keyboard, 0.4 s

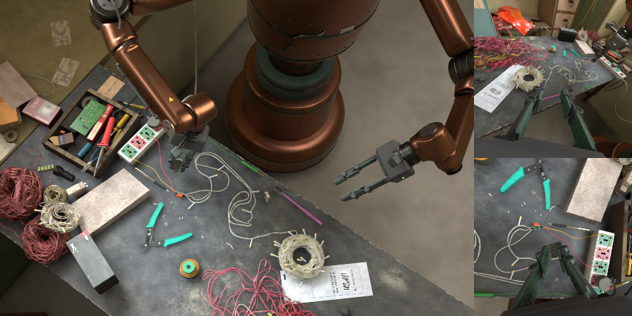R -127 1616 709, -25 96 -15, -95 -21 21, 20. L 333 1511 597, -77 57 -27, -32 0 95, 38. Camera 1686, 2 91 41, 100 -3 0

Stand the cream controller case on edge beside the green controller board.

R> d9 f1 s19 i23 q11 l3 x20
